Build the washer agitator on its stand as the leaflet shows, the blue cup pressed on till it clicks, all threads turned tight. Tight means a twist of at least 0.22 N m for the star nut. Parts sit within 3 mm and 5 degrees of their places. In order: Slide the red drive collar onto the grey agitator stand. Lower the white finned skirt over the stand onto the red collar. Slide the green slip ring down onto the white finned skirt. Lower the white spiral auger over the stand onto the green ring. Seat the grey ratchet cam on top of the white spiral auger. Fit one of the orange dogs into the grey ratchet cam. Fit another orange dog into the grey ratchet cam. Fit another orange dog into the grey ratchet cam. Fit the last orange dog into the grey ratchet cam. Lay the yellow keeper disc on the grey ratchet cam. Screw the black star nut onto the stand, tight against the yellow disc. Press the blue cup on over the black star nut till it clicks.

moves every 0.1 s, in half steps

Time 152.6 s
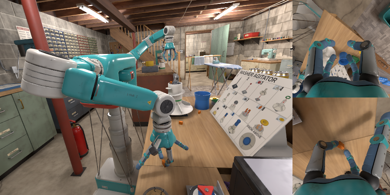C518 R509590346501600500462500593022t500483623i596500609m500518623r404500609e446506327 L548511535500600500527500596044t500529623i529500623m500471623r471500623e507469593

Rt500502499m500498499
Rt500505498i499500500m500492497
Rt500511495i497500502m500484492r503500502
Rt500516491i495500504m500477487r506500505
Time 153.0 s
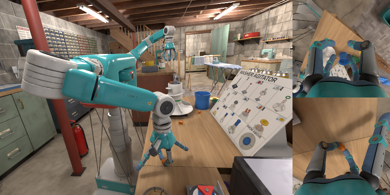C518 R509590346501600500462500593015t500486623i593500611m500514622r405500610e446506327 L548511535500600500527500596044t500529623i529500623m500471623r471500623e507469593

Ri495500504
Ri496500503m500479488r505500504
R500498500i497500502r505500504
R500494500r506500504
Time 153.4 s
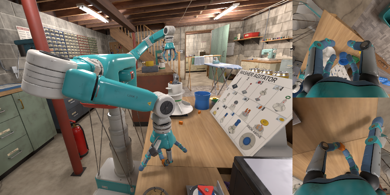C518 R509590346501600500462500593013t500487622i586500617m500514622r411500614e446506327 L548511535500600500527500596044t500529623i529500623m500471623r471500623e507469593

R499478502
R499460504
R502454511t500514492i502500499r505500503
R507452522500502500500
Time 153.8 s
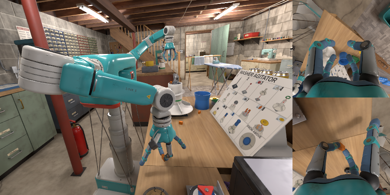C518 R510584347501600500462500593013t500487622i583500619m500514622r416500618e445504327 L548511535500600500527500596044t500529623i529500623m500471623r471500623e507469593

R511452534500504500500
R515452544500506500500
R518450558500508500500r502500501
R523448569500508500500e544488513
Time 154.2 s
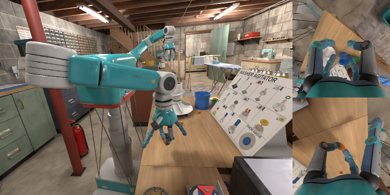C518 R513574356501600500467500594013t500487622i585500618m500514622r420500620e449502328 L548511535500600500527500596044t500529623i529500623m500471623r471500623e507469593

R527446581500510500500
R530444591502512501500
R532444600502516501500r502500501
R536444608500518500500
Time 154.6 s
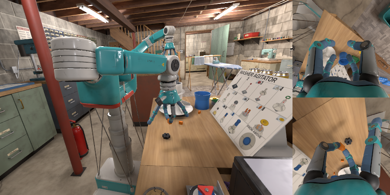C518 R520562375501600500475500597013t500487622i585500618m500514622r421500621e462500332 L548511535500600500527500596044t500529623i529500623m500471623r471500623e507469593

R538442613500518500500
R539444617500518500500
R540446620500518500500e593476572
R540448620502520501500
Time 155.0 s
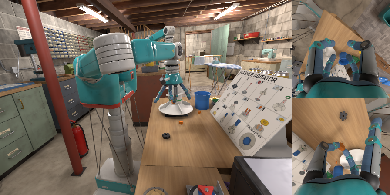C518 R530551400501600500489500599013t500487622i585500618m500514622r422500621e483497345 L548511535500600500527500596044t500529623i529500623m500471623r471500623e507469593

R541452623501520498500
R541454623501518498500
R539456622500516500500
R540460620500514500500
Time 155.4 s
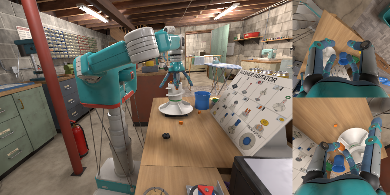C518 R539541426501600500502500600013t500487622i585500618m500514622r422500621e500492366 L548512535500600500527500596044t500529623i529500623m500471623r471500623e507469593

R538466615501512498500e545480611
R535472605501510498500e531480604
R527482587e522488590
R521492568e513496571
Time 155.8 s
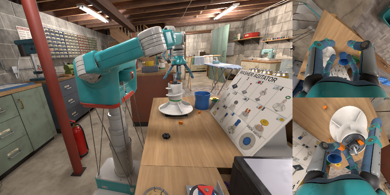C518 R547536449501600499510501600013t500487622i585500618m500514622r422500621e508489389 L548512535500600500527500596044t500529623i529500623m500471623r471500623e507469593

R515500546
R508506529
R504504512
hold
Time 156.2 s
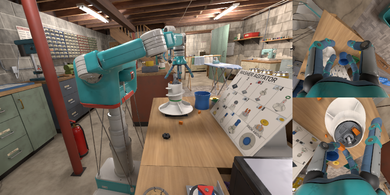C518 R550537456501600499509501600013t500487622i585500618m500514622r422500621e509489397 L548512535500600500527500596044t500529623i529500623m500471623r471500623e507469593

R498498499
hold
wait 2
R496502500502500501500
R494506500
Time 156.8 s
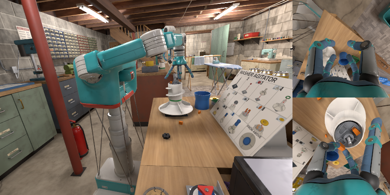C518 R550537456501600500509500600013t500487622i585500618m500514622r422500621e509490396 L548511535500600500527500596044t500529623i529500623m500471623r471500623e507469593

R494506500501500503500
R496506500
R497508501
R497510501
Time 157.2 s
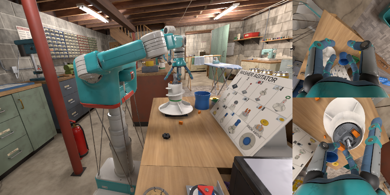C518 R549539456500600501509499600013t500487622i585500618m500514622r422500621e509491396 L548512535500600500527500596044t500529623i529500623m500471623r471500623e507469593

R498510499
R498508499
R500508500
R499508502
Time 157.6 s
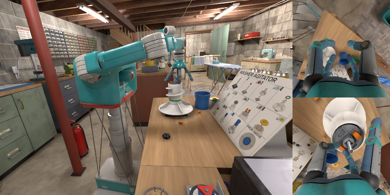C518 R549542456500600501509499600013t500487622i585500618m500514622r422500621e510492395 L548511535500600500527500596044t500529623i529500623m500471623r471500623e507469593

hold
R498496499
hold
hold
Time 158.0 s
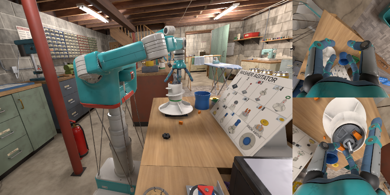C518 R549542456500600501509499600013t500487622i585500618m500514622r422500621e510493395 L548512535500600500527500596044t500529623i529500623m500471623r471500623e507469593

R497498501
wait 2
Rt500511494m500484491
R497496501t500504498m500494497
Rt500499500m500501500
Rt500498500m500502500
R500496500t500497500m500503500
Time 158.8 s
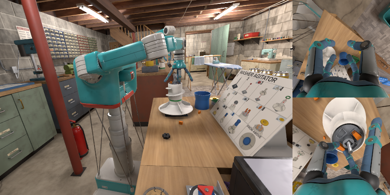C518 R549542456500600501509499600017t500485623i585500618m500516623r422500621e510493395 L548512535500600500527500596044t500529623i529500623m500471623r471500623e507469593

Rt500496500m500504500
Rt500494500i505500496m500505500r491500495
Ri508500494r487500491
Rt500496500i508500494r487500491
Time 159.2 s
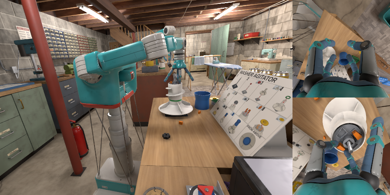C518 R549542456500600501509499600027t500480623i588500615m500520623r416500618e510492395 L548511535500600500527500596044t500529623i529500623m500471623r471500623e507469593

R498492499i507500494r489500492
R498472499i505500496m500501500r492500494
R497456497500498500500
R495454490500496500500
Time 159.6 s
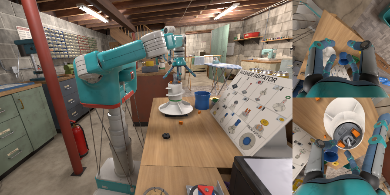C518 R549537456500600501509499600031t500478623i594500611m500522623r404500609e509490396 L548511535500600500527500596044t500529623i529500623m500471623r471500623e507469593

R494462481501492498500
R492472469501490496500
R492484460503488497500
R491500451503484497500i501500499
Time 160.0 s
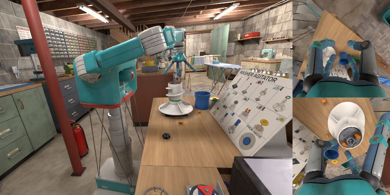C518 R548531450502600502502498600031t500478623i595500610m500522623r404500609e507488389 L548511535500600500527500596044t500529623i529500623m500471623r471500623e507469593

R489512444504480495500
R487528437507476494500e480522422
R486538435508472495500i502500498e477528421
R488548436508470495500i502500498e473534424
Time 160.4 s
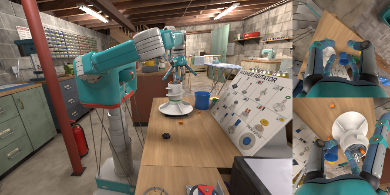C518 R545537437505600507484494598031t500478623i595500610m500522623r404500609e503492373 L548511535500600500527500596044t500529623i529500623m500471623r471500623e507469593

R489556440508468495500e473546430
R490564443510466495500e470552433
R490568447510466495500
R492572454510466495500
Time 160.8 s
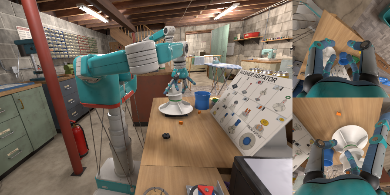C518 R543551424506599516460488591031t500478623i595500610m500522623r404500609e497503359 L548512535500600500527500596044t500529623i529500623m500471623r471500623e507469593

R493574463510468495500
R493578467510470497500
R495580474509474499500
R496578481507480498500
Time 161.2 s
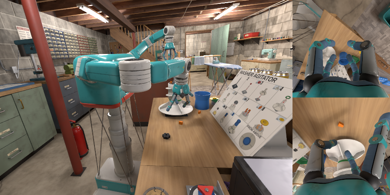C518 R542569417503597525440482578031t500478623i595500610m500522623r404500609e491515352 L548511535500600500527500596044t500529623i529500623m500471623r471500623e507469593

R496570488504486500500
R498554493e494526498
R499536497e499514502
R499516502
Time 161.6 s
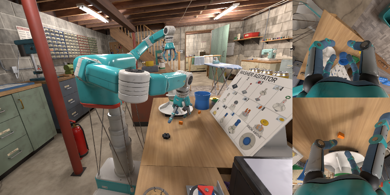C518 R542581416501596527436481574031t500478623i595500610m500522623r404500609e490521351 L548512535500600500527500596044t500529623i529500623m500471623r471500623e507469593

hold
R498498499
hold
hold
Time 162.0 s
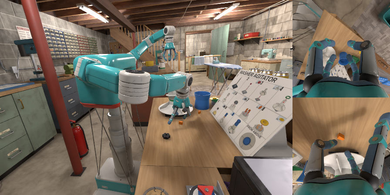C518 R542582416502596527436481574031t500478623i595500610m500522623r404500609e490522351 L548511535500600500527500596044t500529623i529500623m500471623r471500623e507469593

hold
R498498499501498498500
R497502497501496498500
R498506495500494500500
R498508495
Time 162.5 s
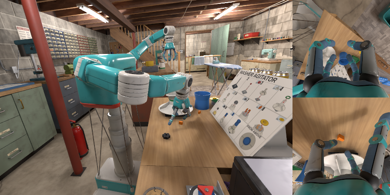C518 R541583415501596527434481572031t500478623i595500610m500522623r404500609e489522351 L548511535500600500527500596044t500529623i529500623m500471623r471500623e507469593

R497508497500496500500
R499508497500494500500
R499506497498494499500
R498508499
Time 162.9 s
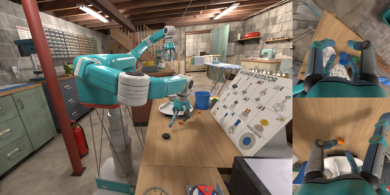C518 R541585414500596527431481570031t500478623i595500610m500522623r404500609e489523351 L548511535500600500527500596044t500529623i529500623m500471623r471500623e507469593

R497508501500498500500
R497508501
R500508500
R500508500
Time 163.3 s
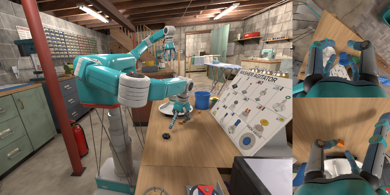C518 R541588414500596527430481569031t500478623i595500610m500522623r404500609e489525351 L548511535500600500527500596044t500529623i529500623m500471623r471500623e507469593

R498508499
R498508499
R497508501
R499508502
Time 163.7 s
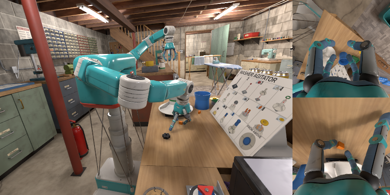C518 R541590414500596527430481569031t500478623i595500610m500522623r404500609e489526352 L548511535500600500527500596044t500529623i529500623m500471623r471500623e507469593

R500504500
R498500499
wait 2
Rt500501500m500499500
Rt500509500m500496500
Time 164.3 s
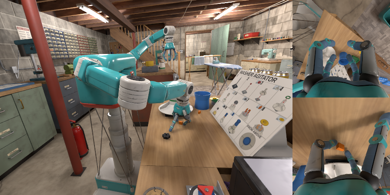C518 R541591414500596527430481569031t500478623i595500610m500522623r404500609e489526352 L548511535500600500527500596044t500529623i529500623m500471623r471500623e507469593

hold
Rt500504500m500496500
Rt500503500m500496500
Rm500496500
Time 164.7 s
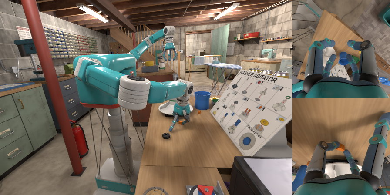C518 R541591414500596527430481569019t500485623i595500610m500517623r404500609e489526352 L548511535500600500527500596044t500529623i529500623m500471623r471500623e507469593

Rm500496500
Rt500504498i501500499m500494497
Rt500509494i499500501m500486492r503500502
Rt500515491i496500503m500479487r505500505
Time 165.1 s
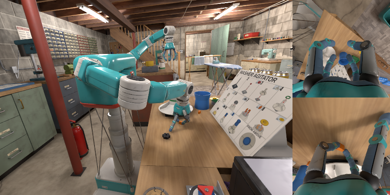C518 R541591414500596527430481569015t500487622i594500611m500515622r406500610e489526352 L548512535500600500527500596044t500529623i529500623m500471623r471500623e507469593

Ri494500505r505500504
Ri494500505m500481489r505500504
Ri495500504r505500504
Ri496500503r506500504
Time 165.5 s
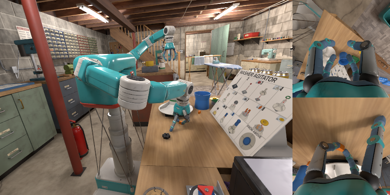C518 R541591414500596526430481569014t500487622i588500615m500514622r411500615e489526352 L548511535500600500527500596044t500529623i529500623m500471623r471500623e507469593

Rr506500504
Ri497500502r506500504
Ri497500502r506500503
hold
hold
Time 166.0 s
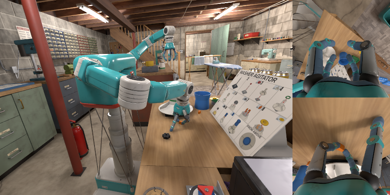C518 R541591414500596526430481569014t500487622i587500616m500514622r420500620e489526352 L548511535500600500527500596044t500529623i529500623m500471623r471500623e507469593

R502484501r504500502
R506468502
R518462503501498498500
R531464503500496500500i498500501r502500501
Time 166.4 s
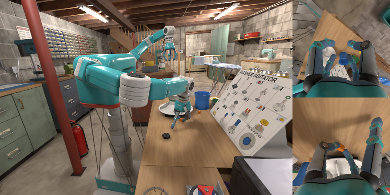C518 R543586414500596527430481569014t500487622i585500617m500514622r423500621e490524352 L548511535500600500527500596044t500529623i529500623m500471623r471500623e507469593

R538460506500492500500
R538454512498490499500
R535450515499488497500i497500501
R533448521499486497500
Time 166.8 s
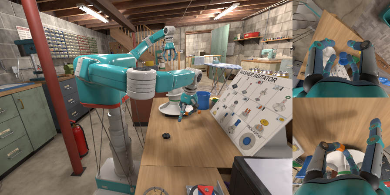C518 R551577417499597526425482564014t500487622i583500619m500514622r424500622e496520358 L548512535500600500527500596044t500529623i529500623m500471623r471500623e507469593

R529440530498484499500i496500502
R526434538498482499500i495500502e530462544
R521432540499480497500e529458543
R516434542499480497500
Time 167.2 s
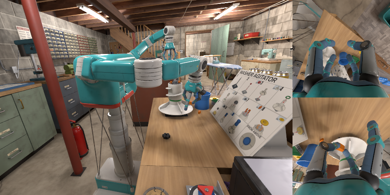C518 R558564424496597525417483553014t500487622i577500621m500514622r424500622e502513367 L549512535500600500527500596044t500529623i529500623m500471623r471500623e507470593

R510434547498478499500
R504432551499478497500
R498432555499478497500
R495432558499476497500
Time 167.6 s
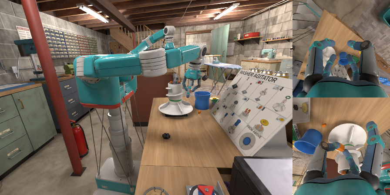C518 R559550434493597523409485539014t500487622i576500621m500514622r424500622e507505377 L548511535500600500527500596044t500529623i529500623m500471623r471500623e507470593

R492436561499476497500
R485440563499478497500
R479446561498482499500
R477454555498484499500
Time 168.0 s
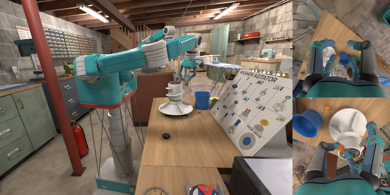C518 R557537448491597521404486524014t500487622i576500621m500514622r424500622e509499389 L548511535500600500527500596044t500529623i529500623m500471623r471500623e507470593

R474466552501486498500
R471476547501488498500e502484524
R468488539500490500500e499486515
R468496533500492500500
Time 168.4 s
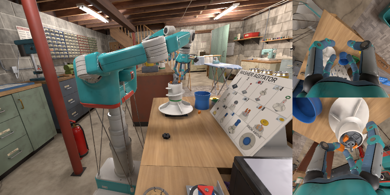C518 R551532458490598519402487515014t500487622i576500621m500514622r424500622e510495394 L548511535500600500527500596044t500529623i529500623m500471623r471500623e507469593

R467510526
R469516518
R473520509
R479518505
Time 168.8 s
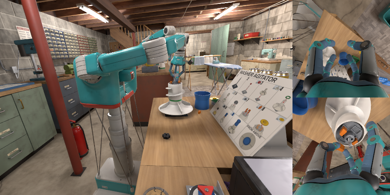C518 R545536462490598519402487513014t500487622i576500621m500514622r424500622e510497394 L548511535500600500527500596044t500529623i529500623m500471623r471500623e507470593

R489510502
R496502500
hold
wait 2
R498500499501500498500
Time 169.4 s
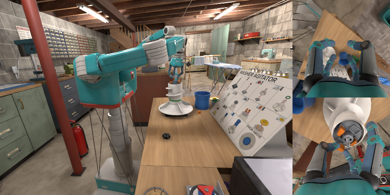C518 R544538462489598519402487513014t500487622i576500621m500514622r424500622e510498393 L548511535500600500527500596044t500529623i529500623m500471623r471500623e507470593

R499504497
R498506495501500496500
R498506495
R499506497501500498500
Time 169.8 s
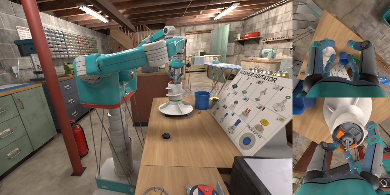C518 R544539462491598520401489513014t500487622i576500621m500514622r424500622e510499391 L548511535500600500527500596044t500529623i529500623m500471623r471500623e507470593

R498508499
R497508501
R498508499
R498508499
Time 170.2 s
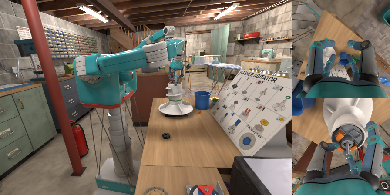C518 R544541461492598520401489513014t500487622i576500621m500514622r424500622e510500390 L548511535500600500527500596044t500529623i529500623m500471623r471500623e507470593

R500508500i499500501m500482490
R499506502
R497502501
R498496499
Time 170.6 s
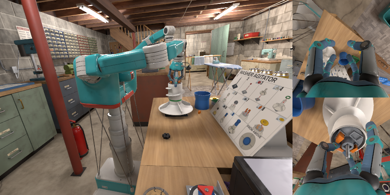C518 R544543462492598521401489513014t500487622i575500622m500514622r424500622e510501390 L548511535500600500527500596044t500529623i529500623m500471623r471500623e507470593

hold
hold
R497498501
hold
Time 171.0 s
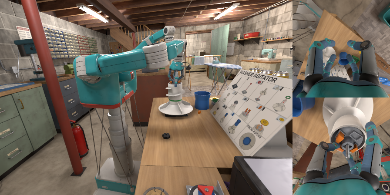C518 R544543461492598520401489513014t500487622i575500622m500514622r424500622e510501390 L548511535500600500527500596044t500529623i529500623m500471623r471500623e507470593

hold
R497496501t500509496m500489495
Rt500502499m500498499
Rt500499500m500501500
Rt500498500m500502500
Rt500496500m500503500
Rt500494500i504500498m500504500r496500498
